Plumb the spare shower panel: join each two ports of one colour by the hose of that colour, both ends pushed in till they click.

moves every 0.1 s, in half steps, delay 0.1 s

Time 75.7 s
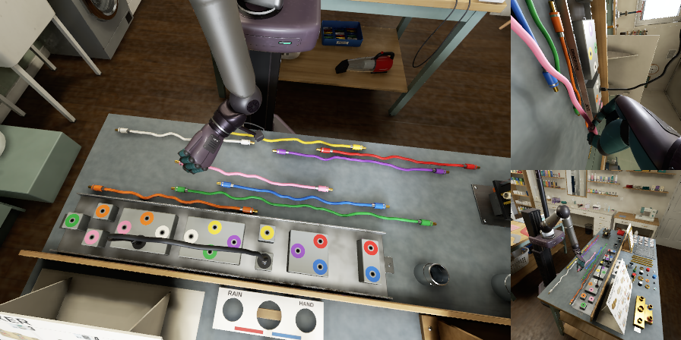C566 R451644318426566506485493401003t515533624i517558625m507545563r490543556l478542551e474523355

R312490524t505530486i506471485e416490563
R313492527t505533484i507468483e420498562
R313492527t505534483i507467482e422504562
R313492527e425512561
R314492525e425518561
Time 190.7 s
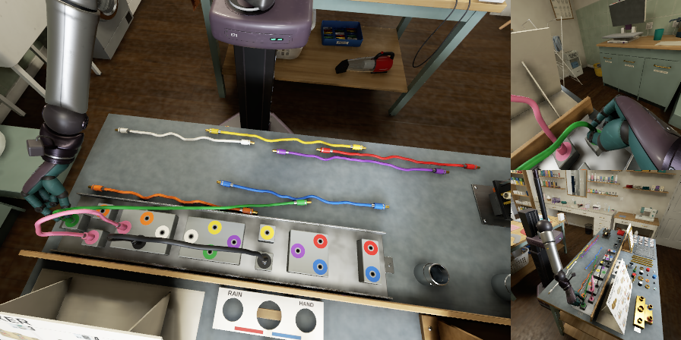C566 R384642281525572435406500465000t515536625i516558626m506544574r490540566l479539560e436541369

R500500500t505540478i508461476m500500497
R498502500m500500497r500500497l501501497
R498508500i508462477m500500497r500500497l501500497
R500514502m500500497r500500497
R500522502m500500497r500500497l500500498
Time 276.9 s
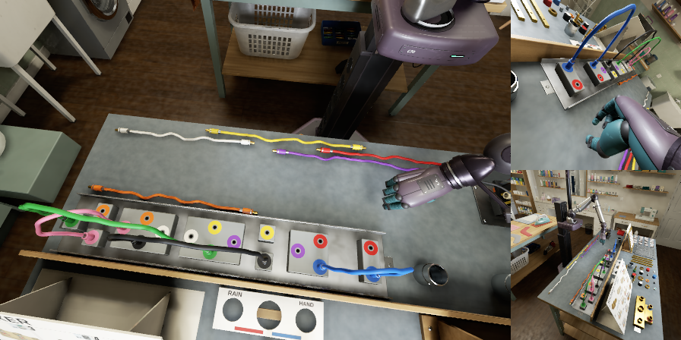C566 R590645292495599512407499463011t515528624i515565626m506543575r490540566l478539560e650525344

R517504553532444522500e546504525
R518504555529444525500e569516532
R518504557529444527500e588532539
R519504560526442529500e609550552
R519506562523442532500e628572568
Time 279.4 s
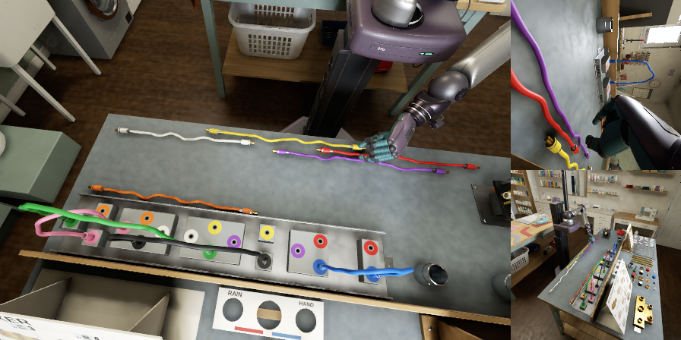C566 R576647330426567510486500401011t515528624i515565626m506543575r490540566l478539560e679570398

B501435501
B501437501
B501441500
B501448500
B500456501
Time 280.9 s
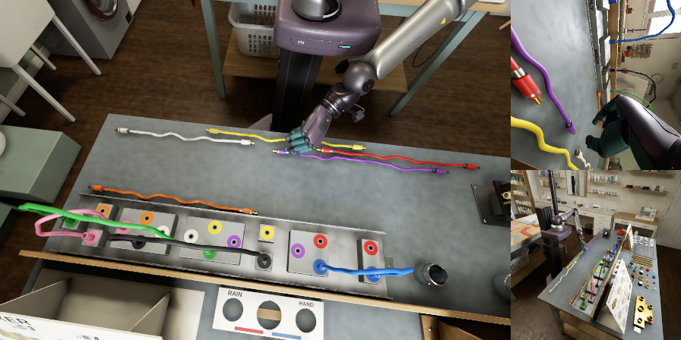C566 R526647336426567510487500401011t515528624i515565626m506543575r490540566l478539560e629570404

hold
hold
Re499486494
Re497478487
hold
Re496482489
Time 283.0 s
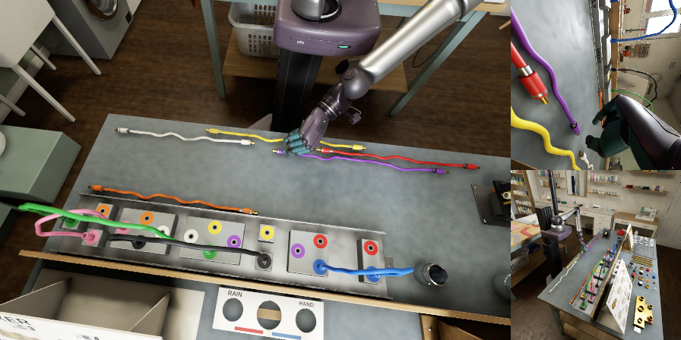C566 R525651336426567508487497401011t515528624i515565626m506543575r490540566l478539560e627563396

R495552505
R497536505
R498520502
hold
hold
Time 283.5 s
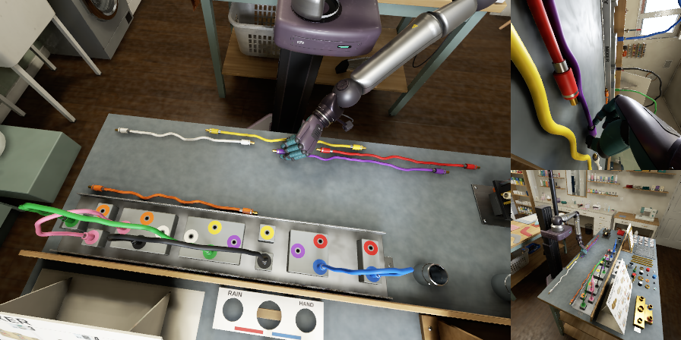C566 R524660337426567505487493401011t514528624i515565626m506543575r490540566l478539560e628577399

Rt501505500i501496500
Rt501506500i501494500
Rt501506500
Rt501506500i500494500
Rt501503499i500496499
Rt502515495i502485494m500500498r500500498l501500498
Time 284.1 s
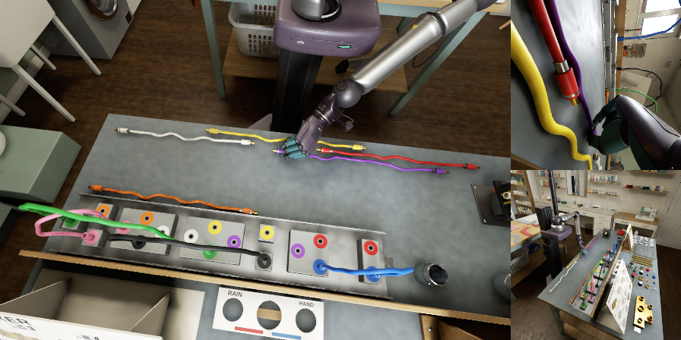C566 R524660337426567505487493401005t514532625i516561626m506543574r490540566l478539560e628577399

Rt503522491i504478490m500500497r500500497
Rt503516494i503485494l501500497
Rt502514495i502487495m500500497r500500497l501500497
Rm500500497r500500497
Rm500500497r500500497l500500498
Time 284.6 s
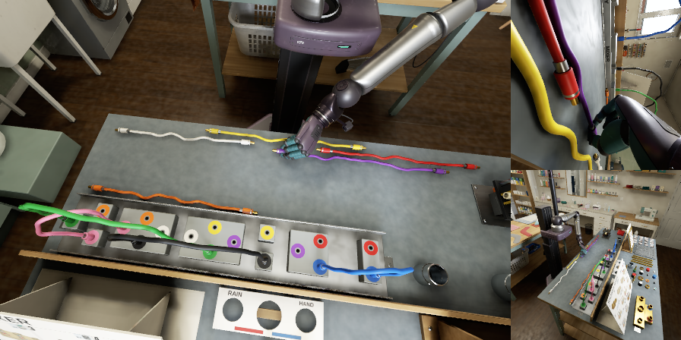C566 R524660337426567505487493401002t514533624i516559625m507543571r490540563l479539557e628577398

Rt502514496m500500497r500500497l500500498
hold
Rm500500497r500501497l500501498
hold
Rm500500497l500501498
Rm500500497r499501498l500501498
hold
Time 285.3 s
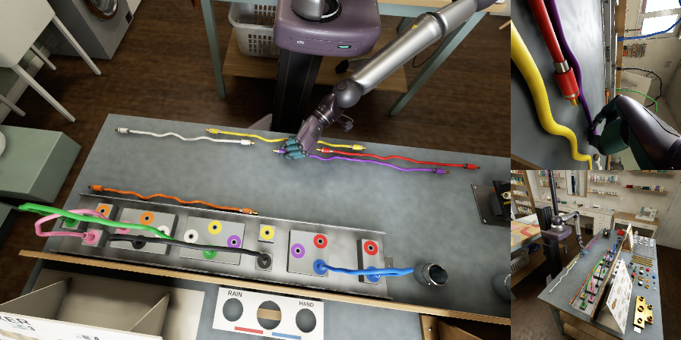C566 R524660337426567505487493401003t514533624i516559625m507544565r490541558l479541552e628577399

hold
Rm500501499r500502499
hold
R500500500
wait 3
R496474499t502516495i502486495
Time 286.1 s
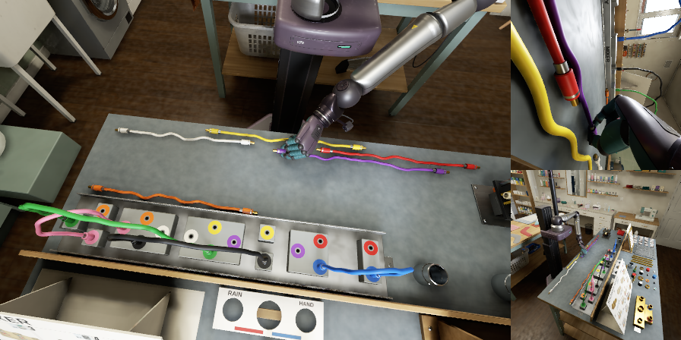C566 R524660337426567505487493401003t514533624i516559625m507545563r490543556l478541551e628578399

R489448495t503517494i503484494
R466428480l500501500
R437428463
R408446446
R392466436t502518494i502482493
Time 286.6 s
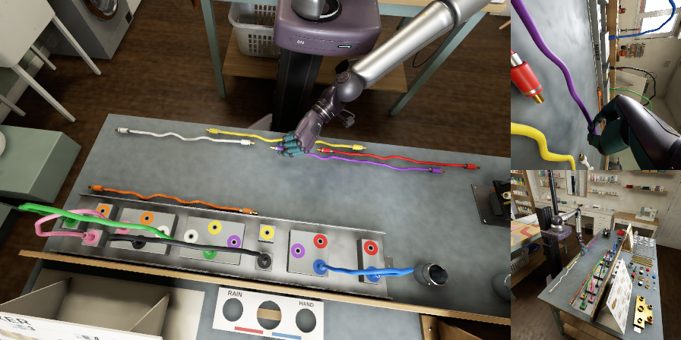C566 R520650333426567505487493401003t514534624i516559625m507545563r490543556l478542551e625565389

R385480430t503522492i504479491
R385484430t504526490i505475489
R385486430t504528488i502472486
R382486432t508528487i495470483
R383486430t514531485i504465480
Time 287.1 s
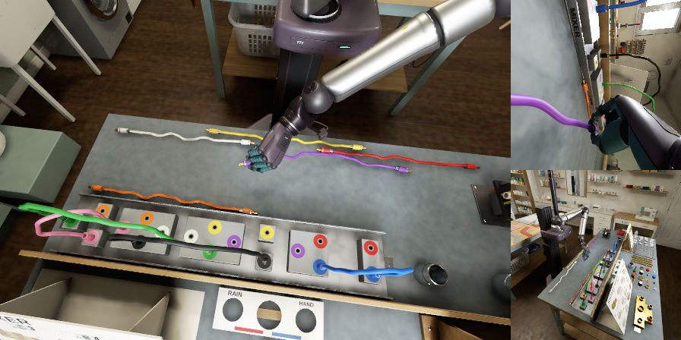C566 R496645318426567506487494401000t508538622i520558626m507545563r490543556l478542551e603555356

R383486430t515532484i505466480
R385486430t516532484
R384486432t516533483i506467481
R384486432
R386486433498498498500
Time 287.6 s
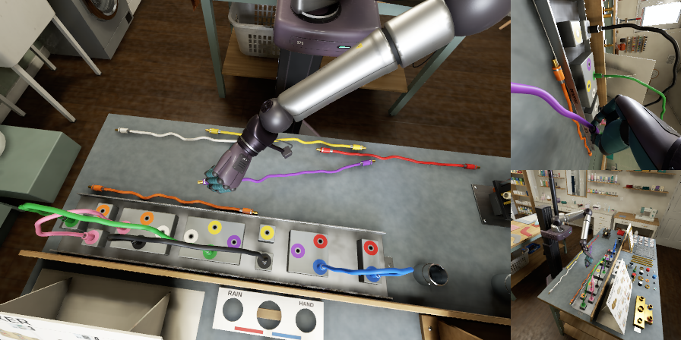C566 R471642302426567506487494401000t509536623i517558625m507545563r490543556l478542551e577551339

R395486439494494492500
R410488446487488485500
R432488458479480475500e343440505
R455488465473476467500
R482488469472474463500
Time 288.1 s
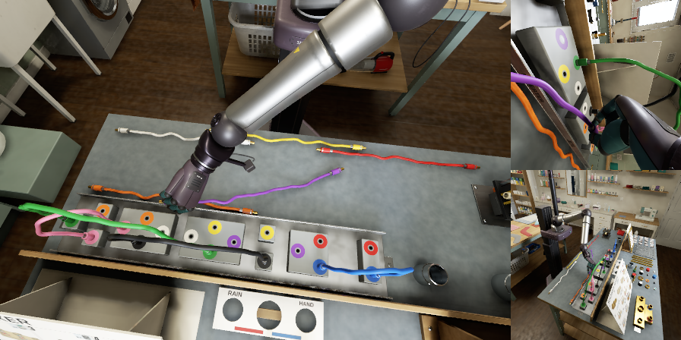C566 R450640289431572498492489401001t512535623i517558625m507545563r490543556l478542551e547544334

R504490472471474458500
R519492478473474457500
R526494485473478455500
R529496488476482453500
R531498491479488450500
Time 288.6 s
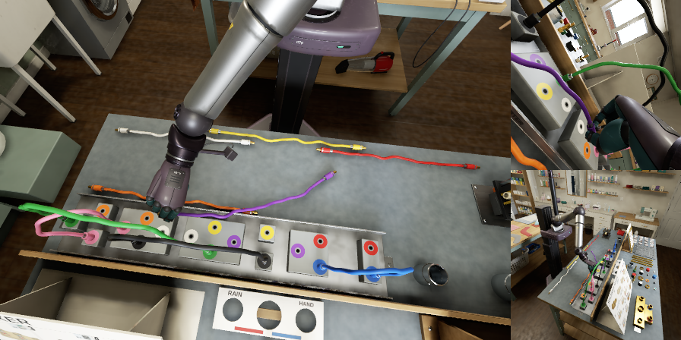C566 R450639282457586471504470405002t520534624i516558625m507545563r490543556l478542551e520534342

R531498491481492448500t502534483i507467482
R528498492483498447500t501531485i506470484
R528498492488506446500t500528487i506473486e461506516
R528498492490512446500t499520492i504480491m500501499r500500499l500500499
R529500490491518449500t498515495i503485494
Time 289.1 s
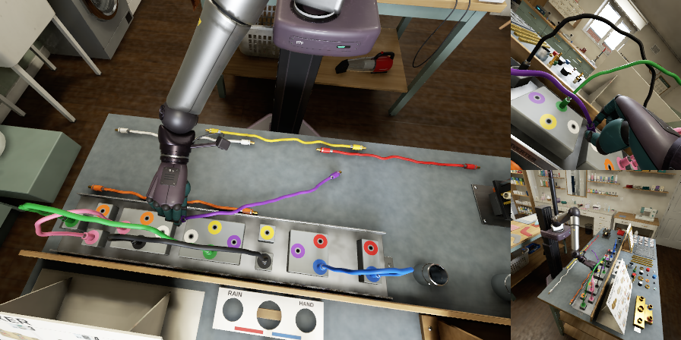C566 R458639279492590457493457410002t520534624i516558625m507545563r490543556l478542551e507533347

R529500490493520449500
R529500490495522450500i499483493
R531498491497522450500t505517494i501484494l501500501
R531500491499522451500
R533500489501524451500
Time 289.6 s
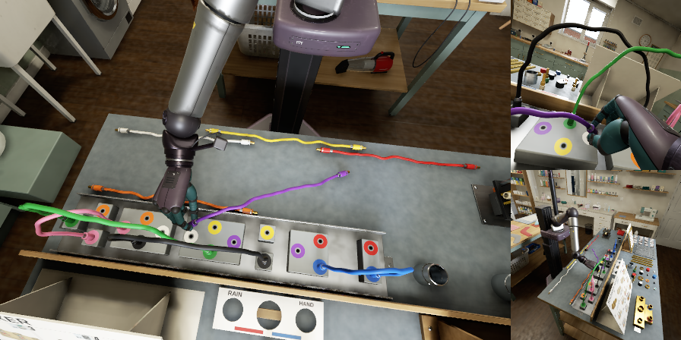C566 R465639276520586452464461415004t514533624i516558625m507546562r490543555l478542550e502533350

R533500489503524451500
R536500488505526452500
R538500488507526452500
R542500485508526455500
R551500483509522461500
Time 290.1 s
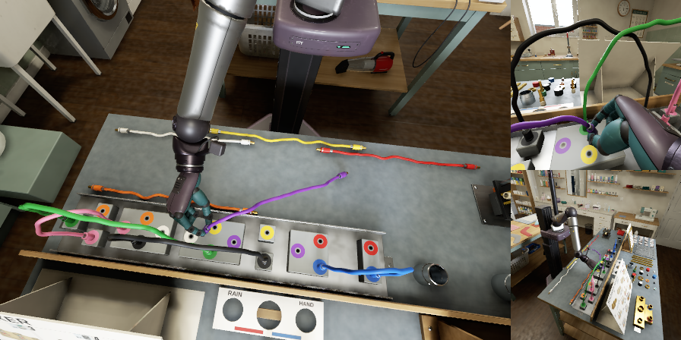C566 R473639273541575448438481424004t514533624i517558625m507546562r490543555l478542551e501532351

R562502479508518467500
R564508480505512479500
R555512482
R535510490e522506483
R517506496
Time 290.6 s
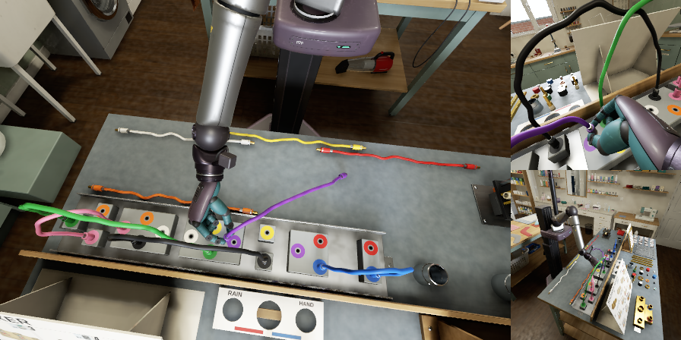C566 R485640269550568446427500432004t514533624i517558625m507546562r490543555l478542551e504531350

hold
hold
hold
Rt506518494i501485494m500499501r500500501
hold
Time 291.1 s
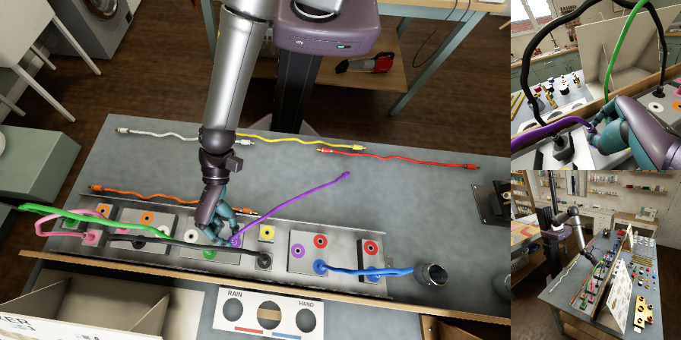C566 R487641268550568446427500432004t514533624i517558625m507546562r490543555l478542551e506531349

Rt507520493i502483493
R502496502t507523491i504480491
Rt506527489i504477490
Rt506525490
Rt507516495i494483493m500501499r499500499l500500499
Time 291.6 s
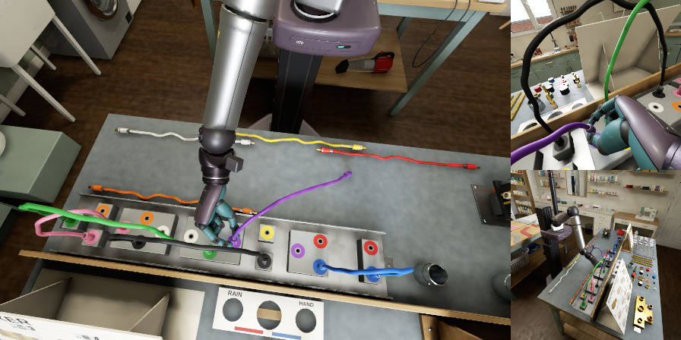C566 R488641268550568446427500432001t514535624i525557625m507545563r490543556l478542551e506531349

Rt512517494i499482492
Rt512522492i502479491
Rt510527489i504477489
Rt506530486i505474487m500499501l500500501
Rt503526489i504477490
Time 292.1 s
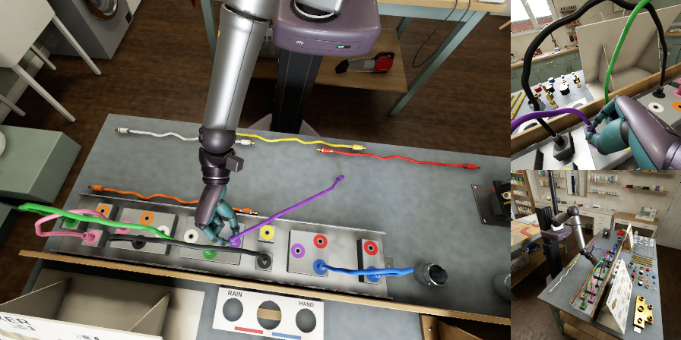C566 R488641268550568446427500432003t519533624i516558625m507546562r489543555l478542550e506531349

Rt502530487i505475488
Rt502533484i506471485
Rt502527488i505476488m500501500l501500500
Rt501519493i503483493m500501499r500501499l501500499
Rt501516494i503486494
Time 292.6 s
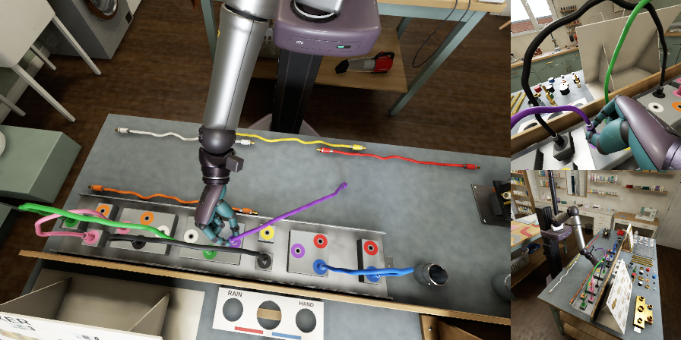C566 R488641268550568446427500432002t518534624i516558625m507545563r489543555l477542551e506531349

R502500502
R505508503t501517494r500500501
R509514504
R507514504
R505512503t504519493i502482493m500499501l500500501
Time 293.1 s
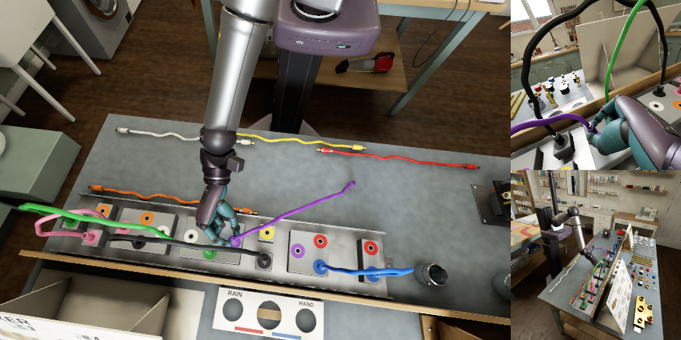C566 R488642268550568446427500432003t515534624i517559625m507546562r490544555l478542550e506532348

R502510502t505523491i503478491
R502510502t505527489i503475489
R500508502t506530487i505472487
R500506502t507534484i507469484
Rt507536482i506468482
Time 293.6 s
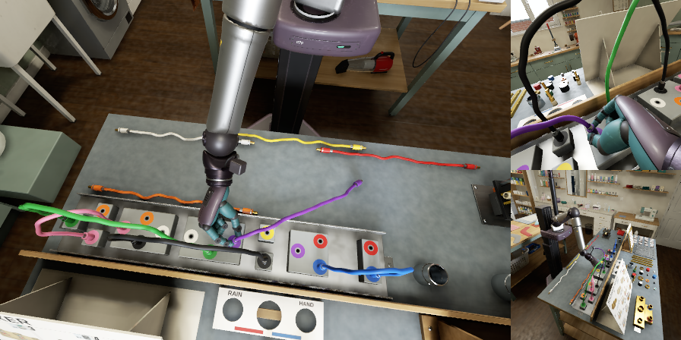C566 R489645268550568446427500432002t514534624i517558625m507545563r490544556l478542551e506534347

hold
hold
R497504503i507468482
R493506505t507537481i507467481
R492510506
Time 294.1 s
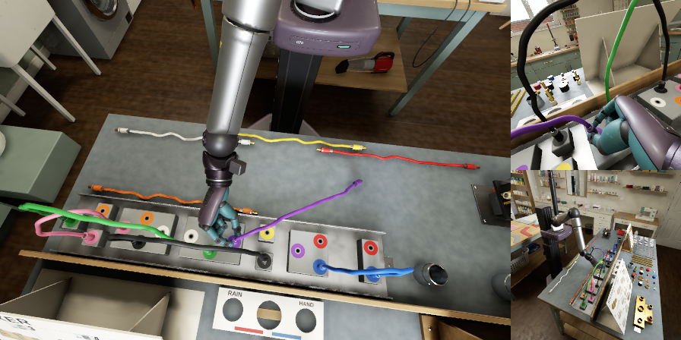C566 R489645268550568446427500432002t514534624i516557625m507545563r490544556l478542551e506534347

R496514507
R499518506
R501522506
R503524507
R502524509
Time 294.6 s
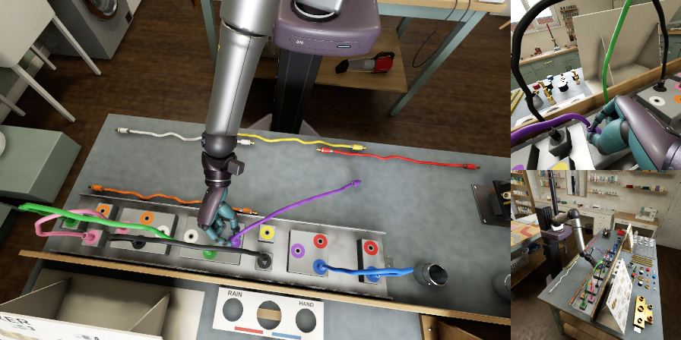C566 R488647268550568446427499432002t516534624i516557625m507545563r490544556l478542551e505536347

R502528509
R503532507504500499500t503536481i507466480
R505530507
hold
hold
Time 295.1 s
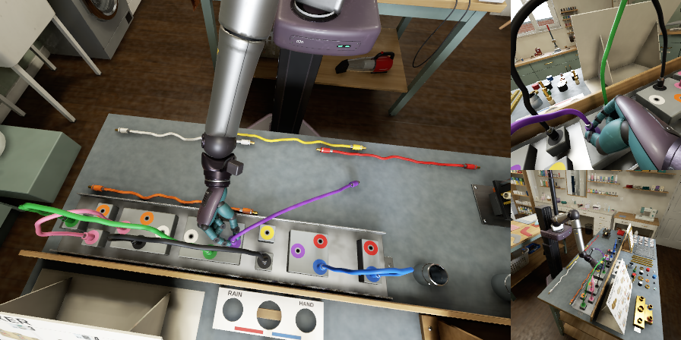C566 R487648269550567445427499432002t521534624i516557625m507545563r490544556l478542551e504537346

hold
hold
hold
hold
R505508505
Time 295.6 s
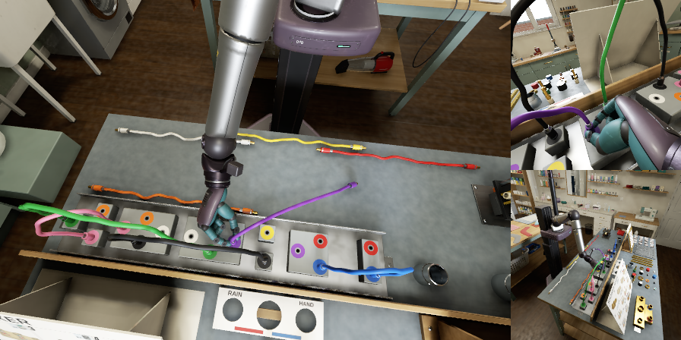C566 R487649269550567445427499432001t521534624i516557625m507545563r490544556l478542551e504538346

R502500502t499528488i505474487
R500496502t499510497i501490497
R500494502t500499500i500501500
R500494502t501497500i500503500
R499494504t501496500i500505500
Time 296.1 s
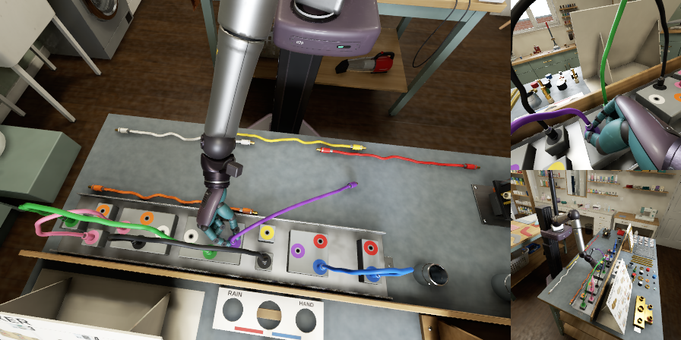C566 R487649269550568446427500432004t520533624i516558625m507545563r490544556l478542551e504537347

R487488520t498492500i500509500m500499505r500498503l501498503
R478480540502502502500t496494500i499508500m500499504r500499503l501497504
R490466570507512506500t495496500m499499508r500499505l501499504
R517454588512526509500m499500506r501497504l501498503e568418518
R551448590520540513500t498500500m499500506r501497504l501498503e628406507
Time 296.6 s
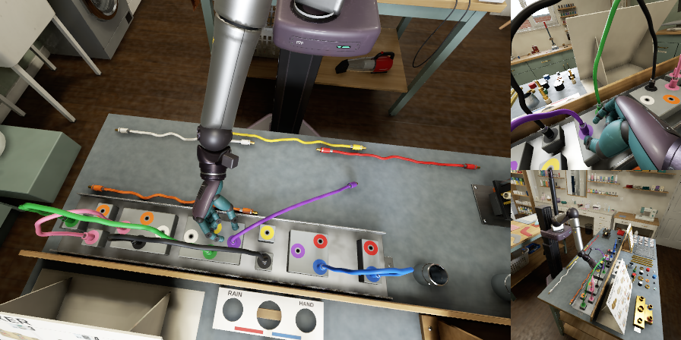C566 R484646274548569446425500433016t517525624i515568625m507543568r490542560l478540554e504532349

R576452579525548516500m500500502r500498503l501499503
R586460565529552517500m500500502
R586468553529550515500r500500502e708452513
R578474543528548513500t500504500i500498500r500501502l500501502e702476522
R568482534525542508500t501516496i502486497m500501499r500501500l500501500e694500524
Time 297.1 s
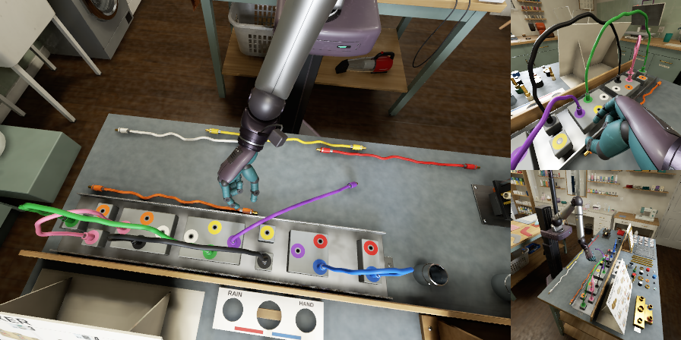C566 R497637290522583448408500462016t515525624i515569625m506543573r490540564l479539558e538516351

R559488528522536503500t500505499i501496499m500501501r500501501l500500501e702532524
R556492523520534503500t499498501i499500501r500500501e723570531
R558490515520534503500t500505499i500495499m500500501r499500500l500499500e744620544
R568486509520536501500t500496501i499503501r500500501l500500501e733652558
R572482508522538501500e692656565
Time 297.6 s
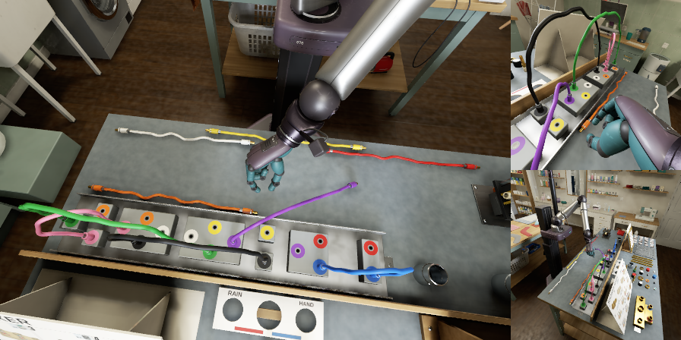C566 R509635297505591460401501490007t515531624i515563625m506544574r490540566l479539559e582523357

R577484512527546500500
R580488516531552497500
R584492517534556494500
R588494520535558492500
R588496520533558489500
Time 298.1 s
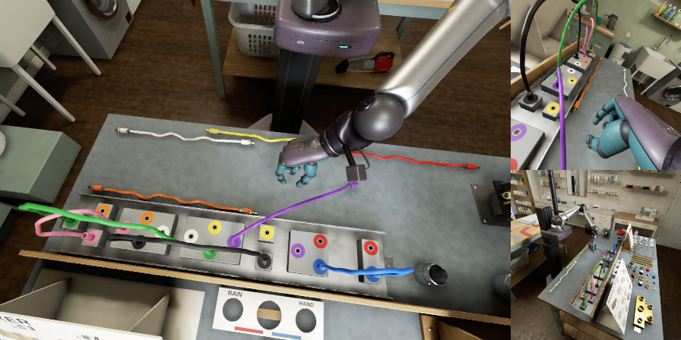C566 R526633301496598479403502524011t515529624i515566625m506544574r490540567l479539560e611551368

R590498521534558485500
R590502519531558480500
R595508516530558476500e465506455
R600518513529558474500
R604528510527556473500
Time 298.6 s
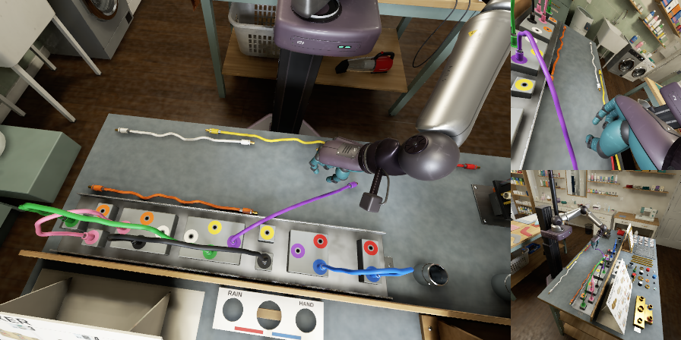C566 R546633306503600503422501563011t515528624i515566625m506544574r490540567l479539560e608554363

R605540508523552472500
R597550506518546473500
R573552504511532480500
R547550503
R522534501
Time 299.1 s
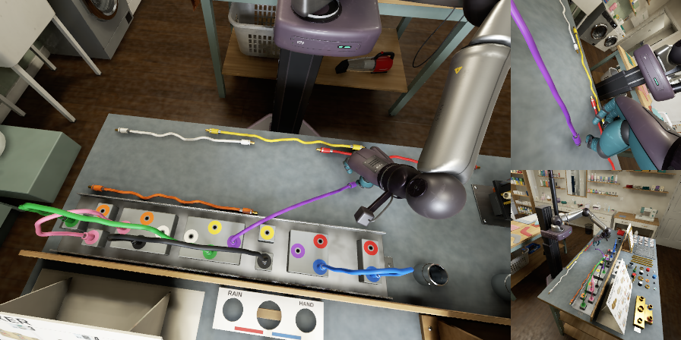C566 R568642307523596514450499587011t515528624i515566625m506544574r490540567l479539560e601557354

R508518502500502498500
hold
hold
hold
hold
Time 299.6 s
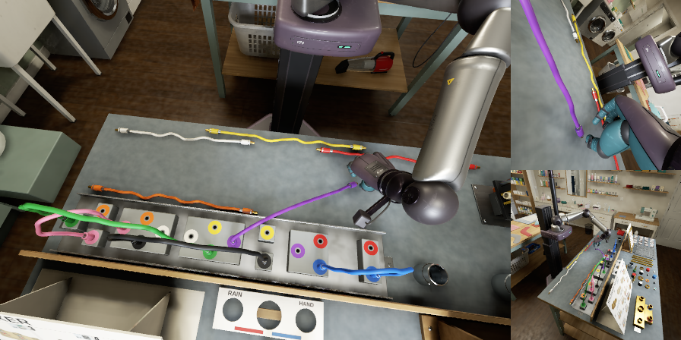C566 R571646307525596514453500588011t515528624i515566625m506544574r490540567l479539560e600559353

hold
R498498502
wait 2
R497522503498502502500e504522499
R497546503
R497558503
R498550502500500502500
R498532502
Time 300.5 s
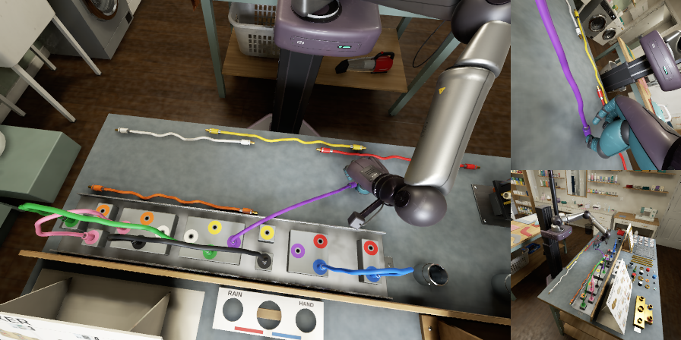C566 R571653307525596513453500588011t515528624i515566625m506544574r490540567l479539560e601564352

hold
hold
hold
Rt500505500i500497500
hold
Ri500496500
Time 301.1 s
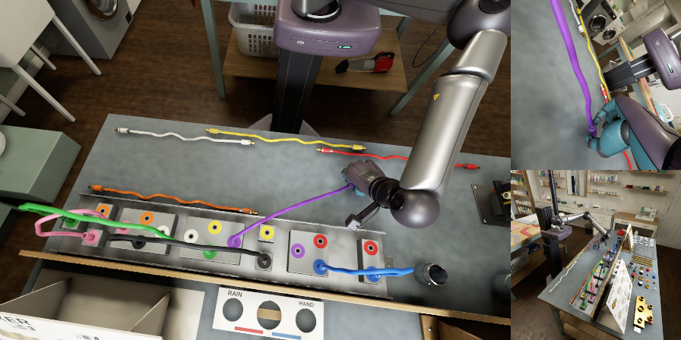C566 R571656307524596513453500588008t515530624i515565625m506544574r490540567l479539560e600566351

Rt499504500i500496500
Ri500496500
Rt500499500i500499500
Rt502510496i502489496m500500499r500500498l500500498
Rt503522491i504479491m500500497r500500497l501500497
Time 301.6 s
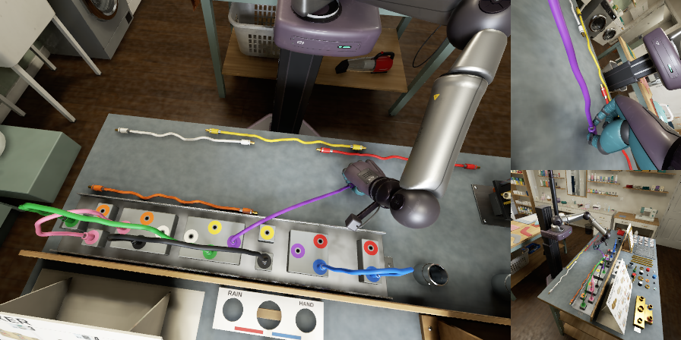C566 R571656307524596513453500588005t515533624i515562626m506544574r490540567l479539560e600566352

Rt503530487i505473487
Rt503528488m500500497r500500497l501501497
Rm500500497r500500497
Rm500500497l500500498
Ri504473487m500500497r500500497l500500498
hold
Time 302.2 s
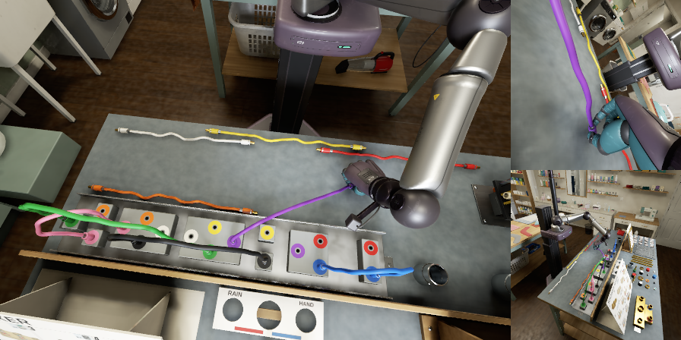C566 R571656307524596513453500588001t515536623i517560625m506544568r490540561l479540555e600566352

Rm500500497r500500497l500501498
hold
Rt504527487m500500497r500501497l500501498
hold
R498494502t504527488i504474488m500501498l500501498
R494474499497498503500t504525489i504475488r499501499
R490452491494496509500t504524490i504476489
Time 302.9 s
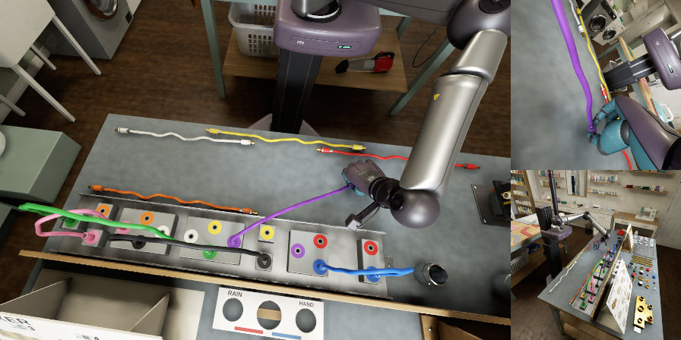C566 R571656307524596513453500588001t515536623i517560625m506544564r491541557l478541552e600566352

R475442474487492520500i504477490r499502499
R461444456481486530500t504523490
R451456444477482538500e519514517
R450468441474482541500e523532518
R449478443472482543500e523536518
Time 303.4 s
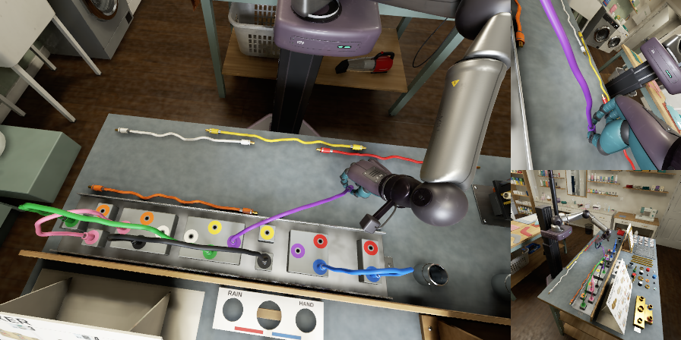C566 R564646300508600505447500585001t516536623i521560625m506545563r490543556l478542551e603563354

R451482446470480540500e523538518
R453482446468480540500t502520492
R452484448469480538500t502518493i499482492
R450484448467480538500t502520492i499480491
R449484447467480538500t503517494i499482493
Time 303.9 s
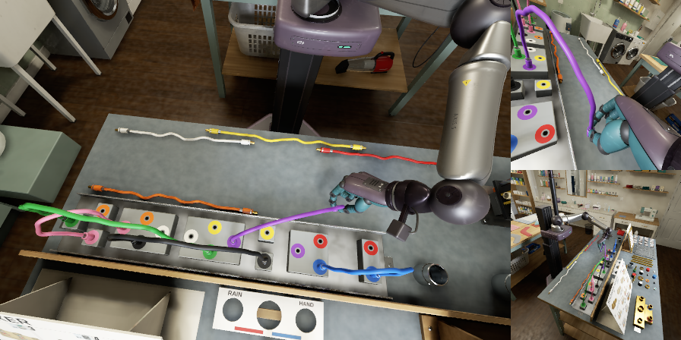C566 R553642287479596482435500576000t515539622i520557624m506545563r490543556l478542551e608571359

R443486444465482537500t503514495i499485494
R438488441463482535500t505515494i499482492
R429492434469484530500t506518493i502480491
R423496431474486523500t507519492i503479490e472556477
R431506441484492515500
